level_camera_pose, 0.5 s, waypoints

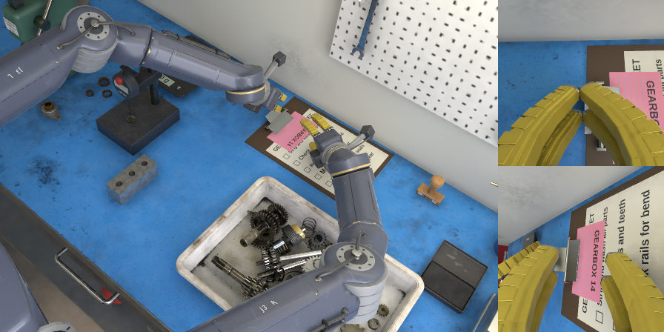R 227 999 908, -20 45 87, 42 84 -34, 49. L 130 1003 1017, 36 75 56, 84 0 -54, 0. Camera 1063, 5 78 62, 100 -7 0
R557750477480545587542584466049 L532751504536575556584500446000

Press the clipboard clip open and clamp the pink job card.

R561736462479545587542584466060 L528730497536575556584500446040
